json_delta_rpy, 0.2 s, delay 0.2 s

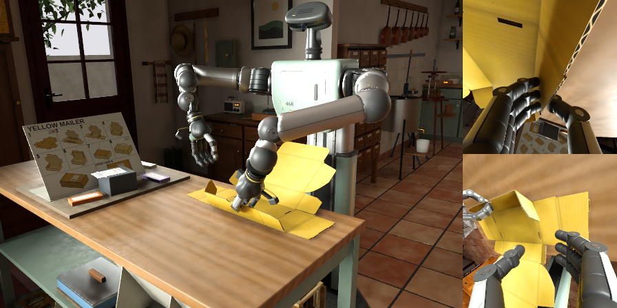R 455 -195 144, 1 46 -89, -20 -87 -45, 50, tips 0 -34 145, 23 33 147, 0 33 147, -23 33 146. L 567 43 51, -21 -54 -81, 97 -1 -25, 0, tips 0 10 144, 23 -9 147, 0 -6 146, -23 -3 144. Base. Camera 1420 765 510, -72 -64 -25, -66 75 -3

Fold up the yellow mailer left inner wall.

{"right": {"position": {"x": -3.7, "y": -28.0, "z": -31.0}, "rotation": {"roll": 0.0, "pitch": -0.6, "yaw": 1.0}}, "left": {"position": {"x": -2.6, "y": -0.1, "z": 9.0}, "rotation": {"roll": -0.4, "pitch": -2.9, "yaw": 0.0}}}
